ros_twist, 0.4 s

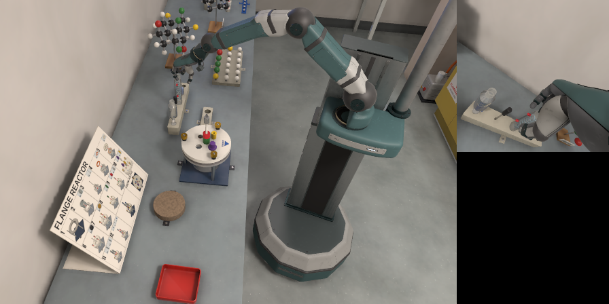R 60 -706 232, -4 -4 -100, 4 -100 4, 23, tips 15 21 124, 15 74 125, 6 43 74. Base. Camera 1177 -126 1173, -64 -20 -74, -35 93 5

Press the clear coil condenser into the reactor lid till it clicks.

twist: {linear: {x: -0.093, y: -0.114, z: 0.010}, angular: {x: 0.01, y: 0.06, z: -0.04}}
gripper: {position: 0.023}
thumb: {thumb_x: 0.000, thumb_y: 0.000, thumb_z: 0.000}
index: {index_x: 0.000, index_y: 0.000, index_z: 0.000}
middle: {middle_x: 0.000, middle_y: 0.000, middle_z: 0.000}
cmd_vel: {linear: {x: 0.000, y: 0.000}, angular: {z: 0.000}}
